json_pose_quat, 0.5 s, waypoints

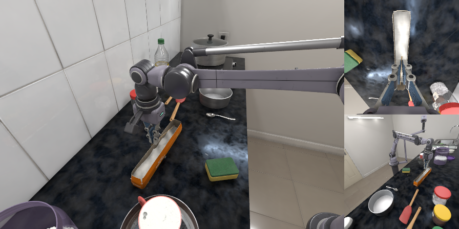R 457 320 107, 5 -7 -100, 79 61 0, 2. Camera 78 441 501, 72 -36 -60, -44 -90 0
{"arm": {"position": [0.457, 0.320, 0.107], "rotation": [0.037, 0.441, 0.897, -0.020], "gripper": 0.002}}

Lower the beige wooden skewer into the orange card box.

{"arm": {"position": [0.467, 0.305, 0.068], "rotation": [0.033, 0.438, 0.898, -0.020], "gripper": 0.000}}
